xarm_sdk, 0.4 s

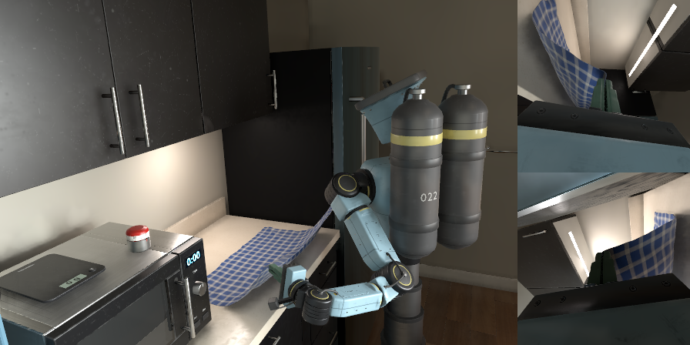R 352 77 1088, 70 69 19, 12 14 -98, 2. L -102 534 1088, 97 22 7, -4 -16 99, 2. Camera -1141 861 1678, 93 -27 -26, -30 -95 -7
right.set_servo_cartesian([351.9, 77.5, 1088.5, -79.1, 0.8, -45.3])
right.set_gripper_position(14)
left.set_servo_cartesian([-101.8, 533.6, 1087.6, 85.8, -8.7, 103.4])
left.set_gripper_position(15)

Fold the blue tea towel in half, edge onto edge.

right.set_servo_cartesian([344.2, 77.9, 1185.3, -67.1, 0.7, -44.7])
right.set_gripper_position(0)
left.set_servo_cartesian([-109.7, 534.0, 1185.7, 79.7, -15.7, 105.2])
left.set_gripper_position(1)
